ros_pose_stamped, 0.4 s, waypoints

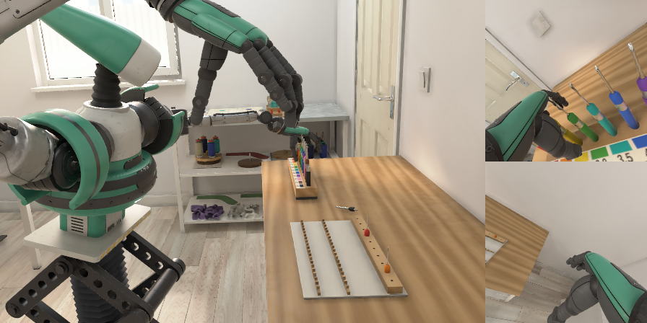R 480 -391 434, 0 0 -100, 100 0 0, 96, tips 15 -12 123, 21 106 124, 4 106 125, -13 107 122, -28 104 102. L 448 705 82, 28 12 -95, -88 -36 -30, 79, tips 15 0 124, 23 -93 126, 6 -94 125, -10 -40 66, -21 -39 59. Base. Camera 603 -880 522, -24 93 -28, 97 24 -5
right_pose: {position: {x: 0.4799, y: -0.3909, z: 0.4337}, orientation: {x: -0.707, y: -0.708, z: -0.002, w: 0.000}}
right_gripper: {position: 0.0960}
right_thumb: {thumb_x: 0.0150, thumb_y: -0.0120, thumb_z: 0.1231}
right_index: {index_x: 0.0211, index_y: 0.1056, index_z: 0.1242}
right_middle: {middle_x: 0.0039, middle_y: 0.1063, middle_z: 0.1253}
right_ring: {ring_x: -0.0125, ring_y: 0.1067, ring_z: 0.1216}
right_little: {little_x: -0.0282, little_y: 0.1044, little_z: 0.1022}
left_pose: {position: {x: 0.4480, y: 0.7051, z: 0.0824}, orientation: {x: -0.819, y: 0.553, z: -0.085, w: 0.128}}
left_gripper: {position: 0.0789}
left_thumb: {thumb_x: 0.0148, thumb_y: 0.0004, thumb_z: 0.1243}
left_index: {index_x: 0.0235, index_y: -0.0934, index_z: 0.1257}
left_middle: {middle_x: 0.0065, middle_y: -0.0935, middle_z: 0.1253}
left_ring: {ring_x: -0.0099, ring_y: -0.0404, ring_z: 0.0663}
left_little: {little_x: -0.0214, little_y: -0.0388, little_z: 0.0592}
base: {forward: 0.0000, left: 0.0000, turn_left: 0.000}

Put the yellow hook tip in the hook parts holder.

right_pose: {position: {x: 0.4820, y: -0.3874, z: 0.4344}, orientation: {x: -0.707, y: -0.708, z: 0.000, w: 0.000}}
left_pose: {position: {x: 0.4448, y: 0.7117, z: 0.0657}, orientation: {x: -0.820, y: 0.552, z: -0.088, w: 0.125}}
left_gripper: {position: 0.0788}
left_thumb: {thumb_x: 0.0146, thumb_y: -0.0004, thumb_z: 0.1242}
left_index: {index_x: 0.0234, index_y: -0.0933, index_z: 0.1257}
left_middle: {middle_x: 0.0068, middle_y: -0.0938, middle_z: 0.1252}
left_ring: {ring_x: -0.0100, ring_y: -0.0403, ring_z: 0.0656}
left_little: {little_x: -0.0214, little_y: -0.0385, little_z: 0.0591}
base: {forward: 0.0000, left: -0.0001, turn_left: 0.000}
